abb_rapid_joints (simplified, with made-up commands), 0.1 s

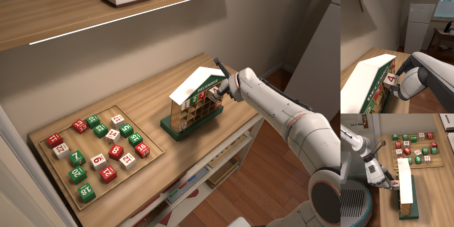R joints 28 -10 118 -41 34 81, 564 -296 230, 53 5 -85, 11 -99 1, 22, tips 21 36 176, 21 95 178, 9 64 89, -15 61 80, -31 60 72. Torso joints 448. Base. Camera 89 345 852, 55 -44 -71, -58 -81 6
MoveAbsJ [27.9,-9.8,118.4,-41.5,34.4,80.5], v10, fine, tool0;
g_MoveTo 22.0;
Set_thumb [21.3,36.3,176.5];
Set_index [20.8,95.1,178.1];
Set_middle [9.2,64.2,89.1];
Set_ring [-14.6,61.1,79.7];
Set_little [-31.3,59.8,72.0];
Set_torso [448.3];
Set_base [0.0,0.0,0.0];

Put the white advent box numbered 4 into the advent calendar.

MoveAbsJ [27.1,-9.0,118.0,-43.4,34.4,82.6], v80, fine, tool0;
g_MoveTo 7.0;
Set_thumb [24.1,63.1,169.4];
Set_index [25.1,69.4,170.5];
Set_middle [9.2,63.3,89.6];
Set_ring [-14.5,61.0,79.7];
Set_little [-30.5,59.4,72.2];
Set_base [0.1,0.0,0.0];
